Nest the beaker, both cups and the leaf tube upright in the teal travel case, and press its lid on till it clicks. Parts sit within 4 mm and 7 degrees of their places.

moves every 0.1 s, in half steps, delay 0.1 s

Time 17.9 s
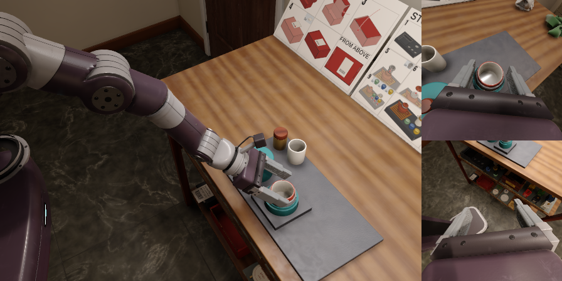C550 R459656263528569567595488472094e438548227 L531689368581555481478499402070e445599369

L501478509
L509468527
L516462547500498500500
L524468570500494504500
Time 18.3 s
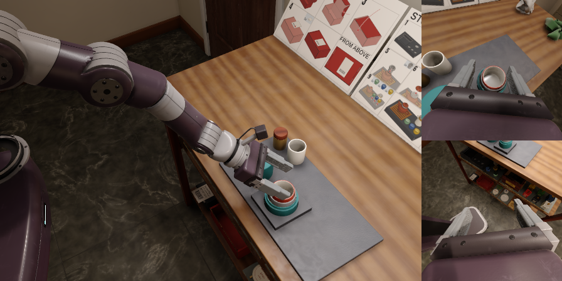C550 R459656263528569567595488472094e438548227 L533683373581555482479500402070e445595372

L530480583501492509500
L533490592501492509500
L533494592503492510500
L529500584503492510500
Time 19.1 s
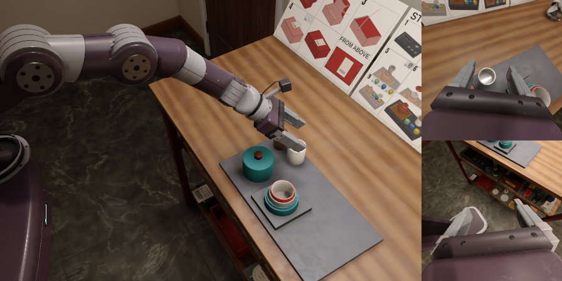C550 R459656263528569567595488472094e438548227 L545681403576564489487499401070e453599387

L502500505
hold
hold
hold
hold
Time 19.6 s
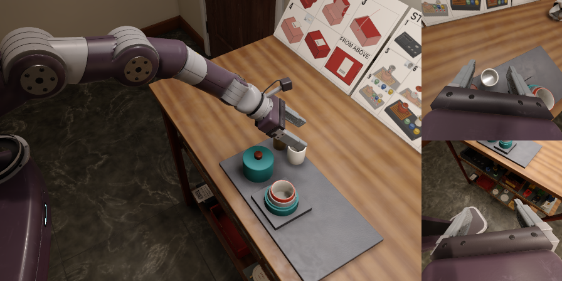C550 R459656263528569567595488472094e438548227 L545682404576564489487499401070e453600387

hold
hold
hold
L499498497
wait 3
L496506499
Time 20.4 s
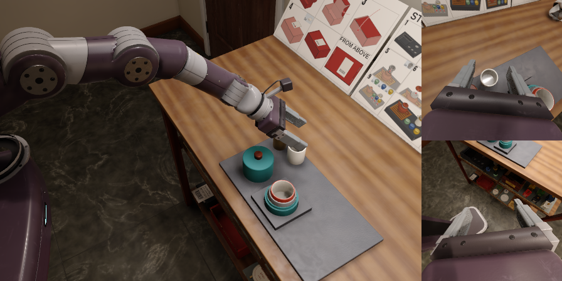C550 R459656263528569567595488472094e438548227 L545682403576564489487499401070e453600387

L497516497
L497528497
L496536499
L498530499
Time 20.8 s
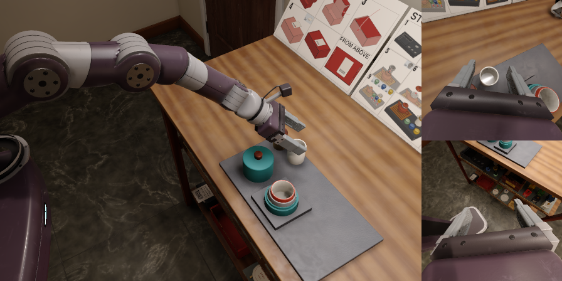C550 R459656263528569567595488472094e438548227 L545688403576564489487499401070e453605387

L498518499
L496508499
L496504500
hold
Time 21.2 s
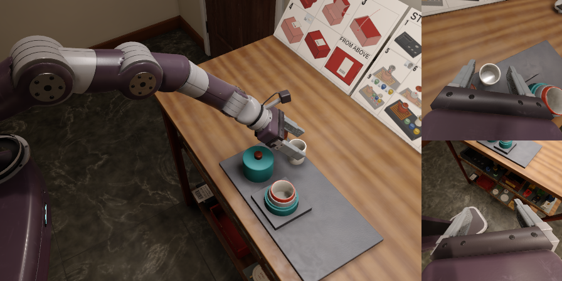C550 R459656263528569567595488472094e438548227 L545691403576564489487499401070e453608387

hold
L498496499500500500469
hold
L498498499
hold
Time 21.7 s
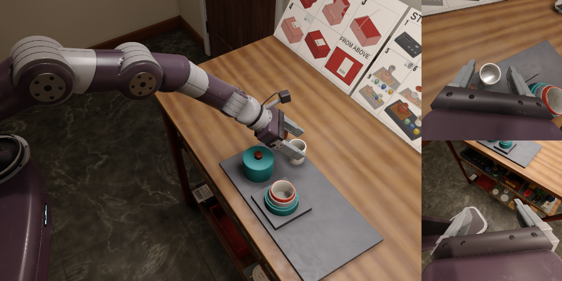C550 R459656263528569567595488472094e438548227 L545691403576564489487499401070e453608387

hold
hold
hold
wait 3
L498484499
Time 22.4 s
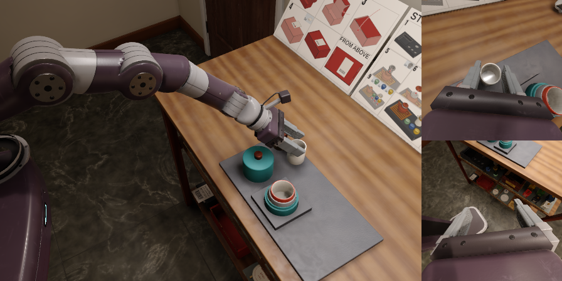C550 R459656263528569567595488472094e438548227 L545691403576564489487499401047e453608387

L497466497
L492442486
L487422473
L478418451500504500500
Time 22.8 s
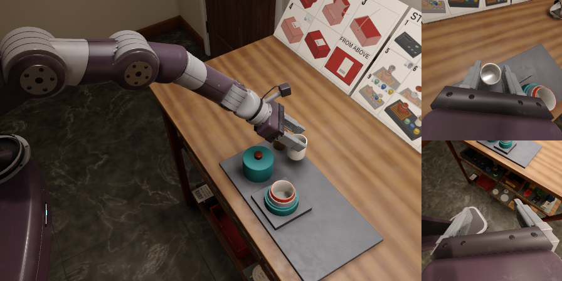C550 R459656263528569567595488472094e438548227 L543677399577563490487499401047e452596385

L471430426499506502500
L465452409499508502500
L459474401499510502500
L459490401500510500500
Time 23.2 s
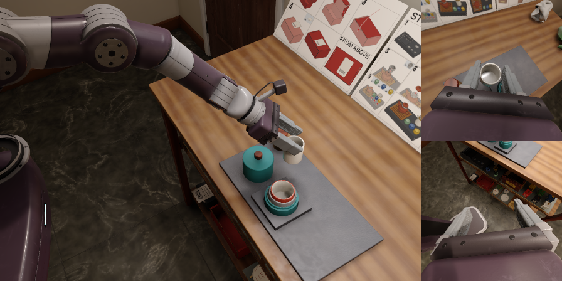C550 R459656263528569567595488472094e438548227 L537669382576564486483499402047e447582375

L464500411498508499500
L473504436
L484506464
L491504484
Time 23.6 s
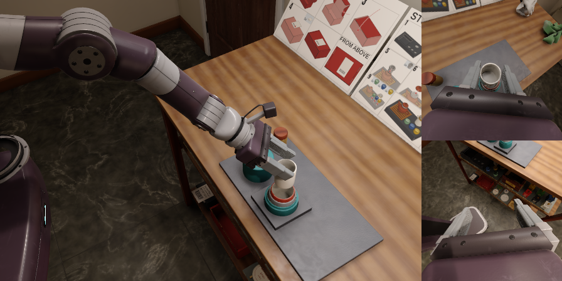C550 R459656263528569567595488472094e438548227 L531670368575564484480499402047e443580368

L496502494500502500500
hold
L496498499
hold
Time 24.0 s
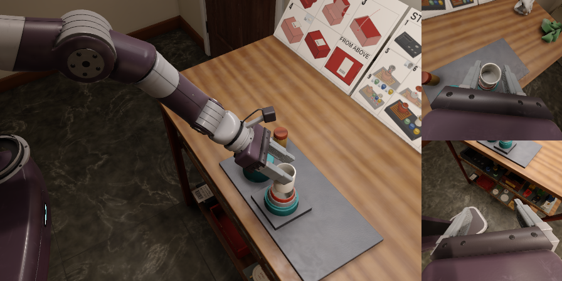C550 R459656263528569567595488472094e438548227 L531670368575564483479499402047e443580367

hold
hold
L497504501
L497512501
L497522501
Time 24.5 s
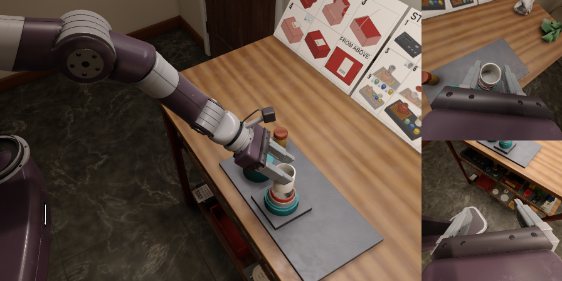C550 R459656263528569567595488472094e438548227 L531671367575564483479499402047e444581367

L497530501
L496536500
L496538500
L497538501
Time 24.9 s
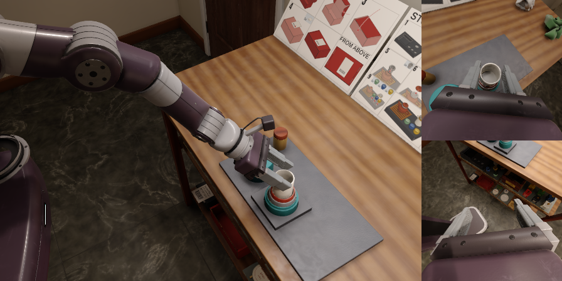C550 R459656263528569567595488472094e438548227 L530678367575564483479499402047e445588368

L497536501
L498526499
L498514499
L496506500
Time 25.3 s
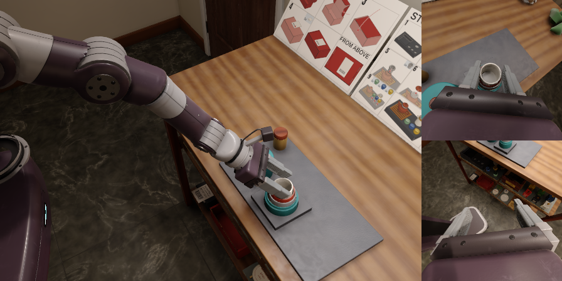C550 R459656263528569567595488472094e438548227 L531685367575564483479499402047e446593368

L496502500500500500514
L497500501
hold
hold
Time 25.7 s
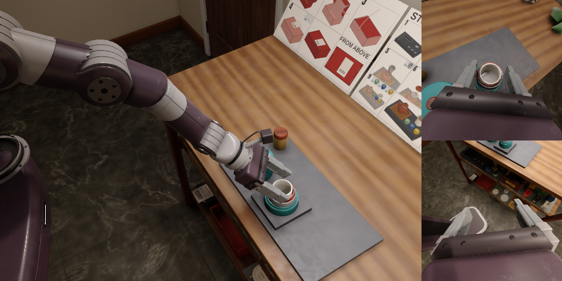C550 R459656263528569567595488472094e438548227 L530686368575564483479499402061e446594368

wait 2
L500488506
L500476517
L502472546500498500500
L503474574499494497500
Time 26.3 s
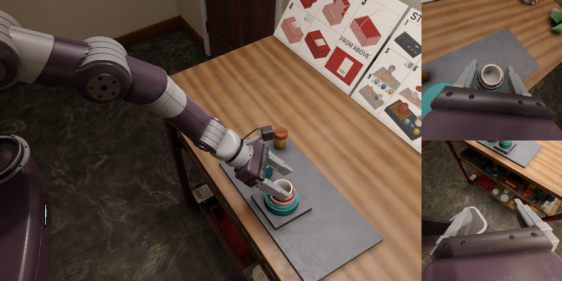C550 R459656263528569567595488472094e438548227 L531683370575564483479499402061e446591371

L507478597500486494500
L509486611499478491500
L510490613499476491500
L509494611501478492500
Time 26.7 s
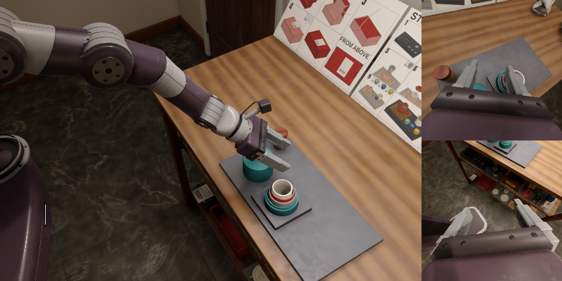C550 R459656263528569567595488472094e438548227 L534679395580559493492499400061e445593380

L507496604501480492500
L505500592500482494500
L503502565500488496500
L501502537
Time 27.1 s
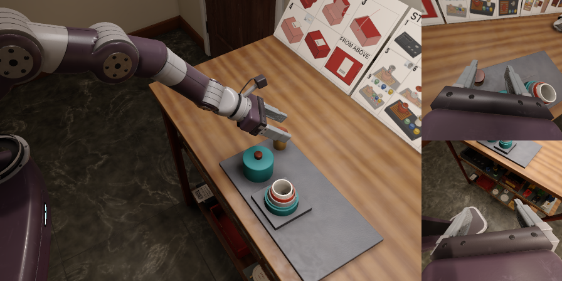C550 R459656263528569567595488472094e438548227 L535680413583556502503499400061e444598388

L500500517
L500500506
hold
hold
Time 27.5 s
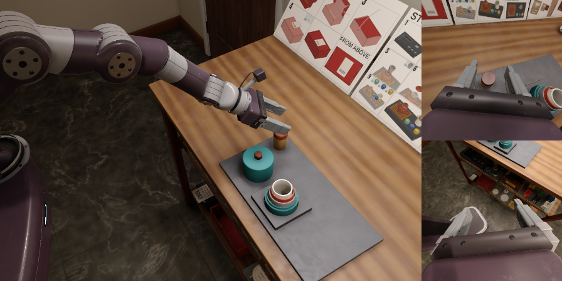C550 R459656263528569567595488472094e438548227 L536680416583556503504498400061e445599389

hold
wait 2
L498506499
L498516499
L498530499
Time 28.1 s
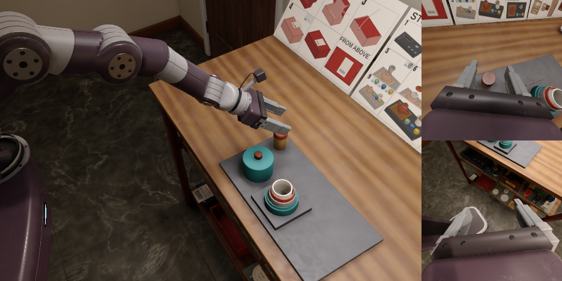C550 R459656263528569567595488472094e438548227 L536682416583556503505499400061e445601389

L497538501
L497530501
L498518499
L496510499
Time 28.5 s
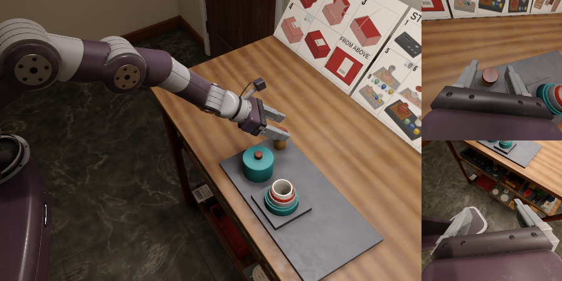C550 R459656263528569567595488472094e438548227 L536689416583556503504499400061e445608390

L498502499
hold
L498500499
L498500499500500500469
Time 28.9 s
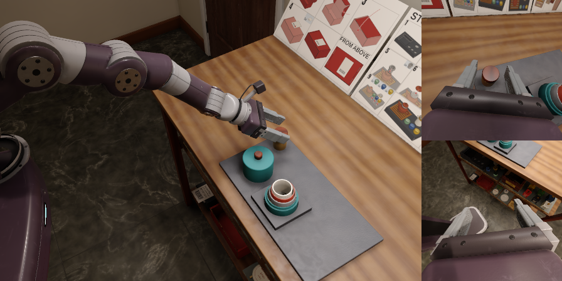C550 R459656263528569567595488472094e438548227 L536690416583556503505499400061e445608389

hold
hold
hold
hold
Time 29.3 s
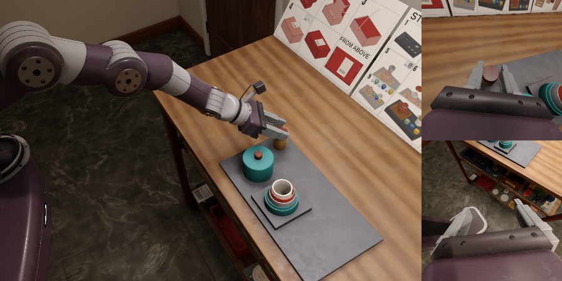C550 R459656263528569567595488472094e438548227 L536690416583556503505499400037e445608389

hold
L496484499500500500504
L497468497
L496442488
L497422475
L495418451500504500500
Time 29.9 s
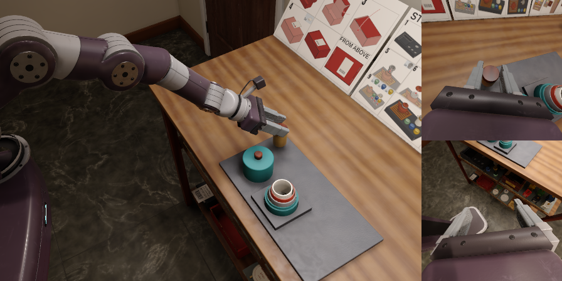C550 R459656263528569567595488472094e438548227 L535681415583556503505499400038e444598387

L493426429500508500500
L492444409500516500500
L491462396499522502500
L490478389499524502500
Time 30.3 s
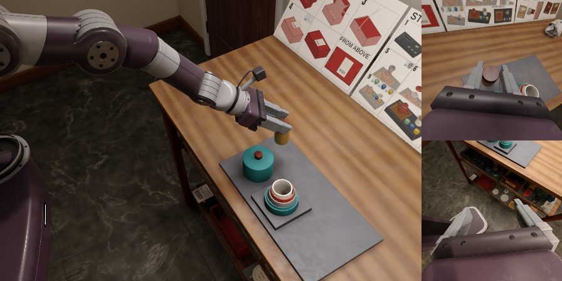C550 R459656263528569567595488472094e438548227 L534667398583556497497499400038e441584378

L490490389498522499500
L489498395498520499500
L489500408500518500500
Re499500502 L491504434500512500500e507492477
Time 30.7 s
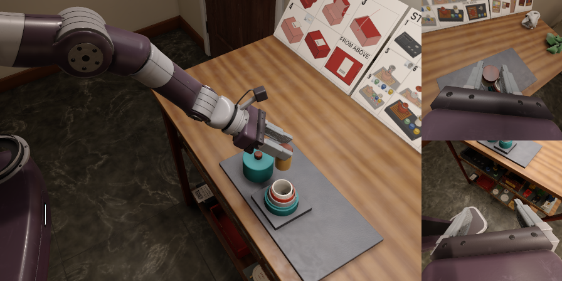C550 R459656263528569567595488472094e438548227 L531666373581556484481499402038e440581370

L496504462e506500485
L496504481e503502493
Le500502496
hold
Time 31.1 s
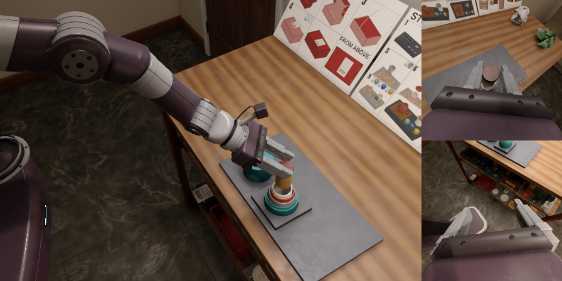C550 R459656263528569567595488472094e438548228 L531667368581556482479499402038e441581367

L498498499
hold
hold
hold
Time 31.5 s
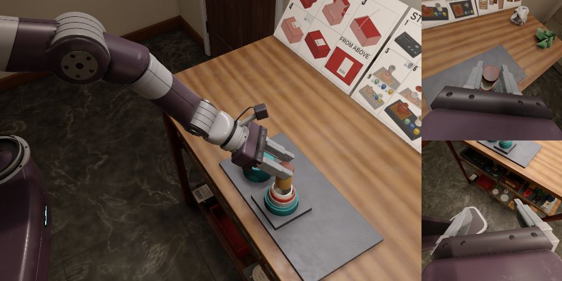C550 R459656263528569567595488472094e438548228 L531667368581556482479499402038e441581367

hold
hold
L497498503
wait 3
L498506499
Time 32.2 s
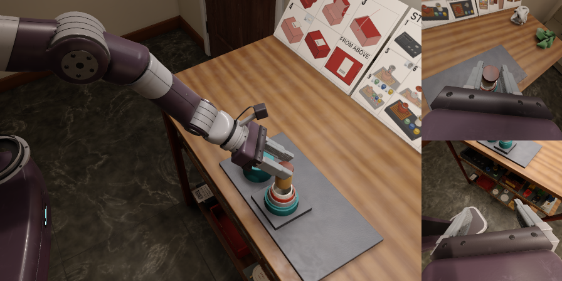C550 R459656263528569567595488472094e438548228 L531667368581556482479499402038e441581367

L498514499
L498524499
L497532501
L496538500
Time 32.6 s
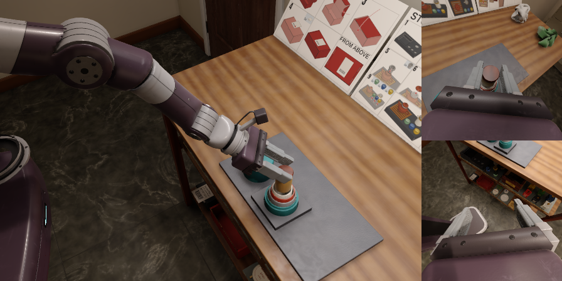C550 R459656263528569567595488472094e438548228 L531672368581556482479499402038e442585368

L496540500
L497540501
L497538501
L497528501
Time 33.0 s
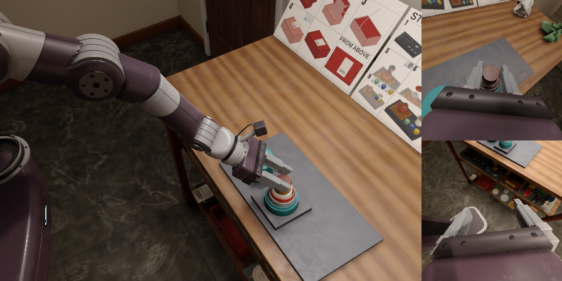C550 R459656263528569567595488472094e438548228 L531681368581556482479499402038e444593368

L497516501
L496506500
L498502499500500500514
L498500499
